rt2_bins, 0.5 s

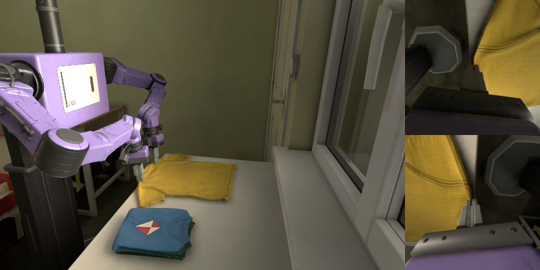R 323 6 782, 8 7 -99, -96 -24 -10, 2. L 323 154 785, 9 -7 -99, 97 -24 10, 2. Base. Camera 723 -786 1258, -18 93 -33, 98 20 1

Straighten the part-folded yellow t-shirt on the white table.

0 126 128 127 128 128 128 255 125 128 127 128 128 128 255 128 128 128
